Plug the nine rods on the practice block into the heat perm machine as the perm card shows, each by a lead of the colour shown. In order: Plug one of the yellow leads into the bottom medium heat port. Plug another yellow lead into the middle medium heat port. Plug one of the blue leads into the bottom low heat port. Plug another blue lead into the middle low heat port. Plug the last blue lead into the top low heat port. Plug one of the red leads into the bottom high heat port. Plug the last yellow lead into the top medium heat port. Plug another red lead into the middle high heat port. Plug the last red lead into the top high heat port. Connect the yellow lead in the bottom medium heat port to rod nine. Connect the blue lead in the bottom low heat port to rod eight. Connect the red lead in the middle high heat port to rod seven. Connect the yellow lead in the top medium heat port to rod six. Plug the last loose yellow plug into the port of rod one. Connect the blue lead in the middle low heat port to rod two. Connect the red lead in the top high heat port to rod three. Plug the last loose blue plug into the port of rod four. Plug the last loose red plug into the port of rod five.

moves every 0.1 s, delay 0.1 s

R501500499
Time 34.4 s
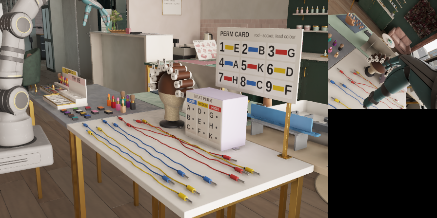C515 R426506635500600500589500546080t513490603i518589604m503590605e370507568

R501497499e500497500
R501490499e500491500
R501481500e501483501
R501472500e502477503
R501467499e503474505
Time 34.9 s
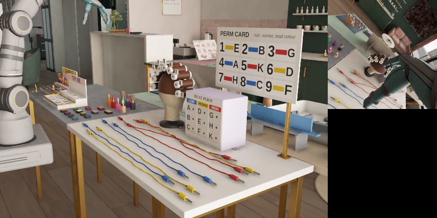C515 R426504635500600500589500546080t513490603i518589604m503590605e370504568

R501469499e501473503
R501471500e501473502
R501476500e498472498
R501483499e497475495
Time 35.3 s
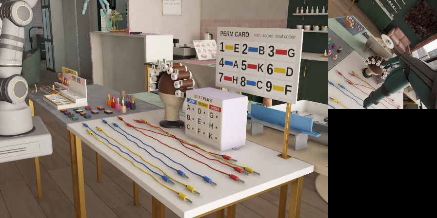C515 R426492635500600500589500546080t513490603i518589604m503590605e371494569

hold
R501497499
hold
hold
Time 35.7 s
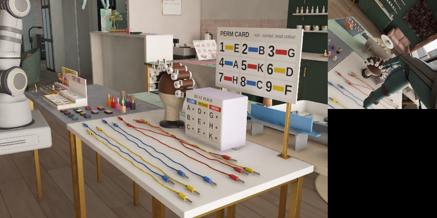C515 R426490635500600500589500546080t513490603i518589604m503590605e370490568

B500499500
B502493502
B505482505
B508469508
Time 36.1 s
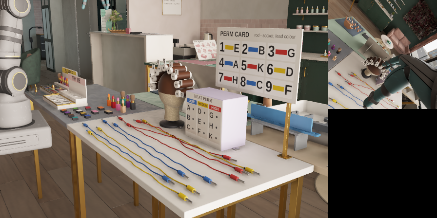C515 R426489634500600500588500547080t513490603i518589604m503590605e370490567

B510457510
B513448512
B515441514
B517436516
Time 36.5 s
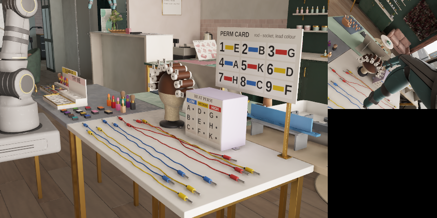C515 R439489620500600500587500550080t513490603i518589604m503590605e385490551

B517434516
B517435516
B515439515
B514445514
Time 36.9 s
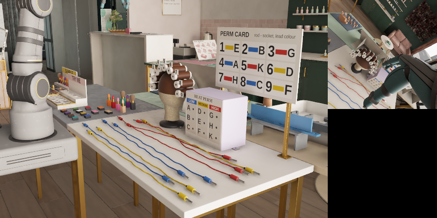C515 R452489606500600500585500553080t513490603i518589604m503590605e399490537

B512453511
B509463509
B506475506
B503488503
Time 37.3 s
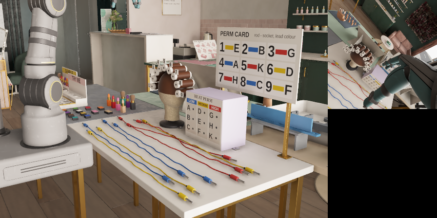C515 R464489595500600500583500556080t513490603i518589604m503590605e413490523

hold
hold
hold
hold
